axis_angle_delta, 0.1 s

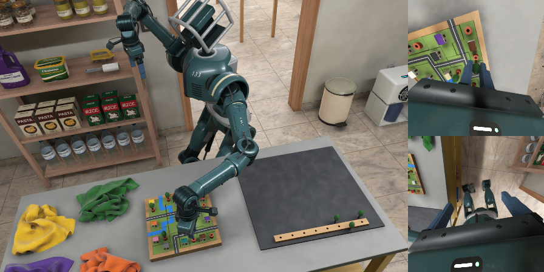R 350 -42 405, 0 0 -100, 0 -100 0, 110. L 470 588 91, 0 0 -100, 73 69 0, 17. Base. Camera 654 1128 1090, -33 -65 -69, -86 51 -8

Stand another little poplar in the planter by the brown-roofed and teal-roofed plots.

right position: 0.0 0.0 0.0
left position: 0.0 0.0 -0.8; gripper: 0.0
base: 0.0 0.0 0.0
